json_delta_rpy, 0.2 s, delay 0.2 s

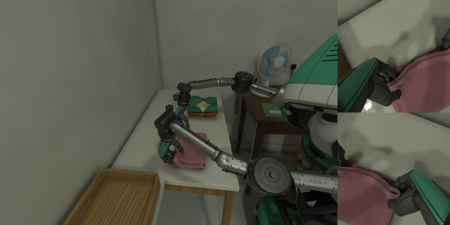R 667 -132 48, -50 35 -79, 82 -8 -56, 13, tips 15 34 124, 21 63 124, 4 62 125, -12 61 121, -28 62 109. L 685 37 50, -56 -23 -80, -83 10 55, 23, tips 15 -27 124, 21 -66 126, 4 -66 125, -13 -66 122, -28 -66 109. Base. Camera 588 574 553, 19 -86 -48, -98 -18 -9

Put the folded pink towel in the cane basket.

{"right": {"position": {"x": 7.7, "y": 0.4, "z": 0.3}, "rotation": {"roll": 0.0, "pitch": -0.3, "yaw": 0.0}, "grip": 0.41, "thumb": {"thumb_x": -0.1, "thumb_y": -6.4, "thumb_z": 0.2}, "index": {"index_x": 0.0, "index_y": 6.5, "index_z": -0.5}, "middle": {"middle_x": -0.2, "middle_y": 7.0, "middle_z": 0.0}, "ring": {"ring_x": 0.0, "ring_y": 6.3, "ring_z": 0.1}, "little": {"little_x": -0.2, "little_y": 6.1, "little_z": 0.0}}, "left": {"position": {"x": 7.8, "y": -0.2, "z": -0.2}, "grip": 0.41, "thumb": {"thumb_x": 0.0, "thumb_y": 2.6, "thumb_z": -0.1}, "index": {"index_x": -0.1, "index_y": -2.5, "index_z": 0.1}, "middle": {"middle_x": 0.0, "middle_y": -2.7, "middle_z": -0.1}, "ring": {"ring_x": 0.0, "ring_y": -2.7, "ring_z": 0.0}, "little": {"little_x": 0.0, "little_y": -2.7, "little_z": 0.0}}}
